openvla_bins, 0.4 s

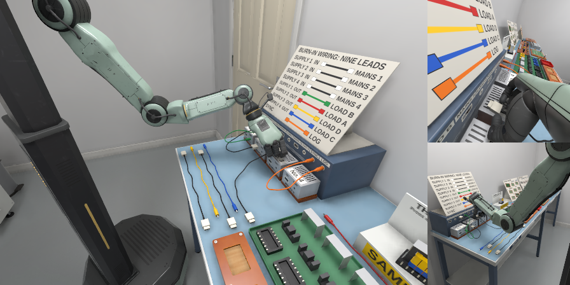R 250 38 819, 37 72 59, 30 51 -80, 16, tips 22 31 128, 23 82 130, 8 52 89, -13 49 79. Base. Camera 547, -4 -85 -53

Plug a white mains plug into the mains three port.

128 129 129 130 128 128 32 128 130 128 128 126 128 128 128 128 128 128 128 128 128 128
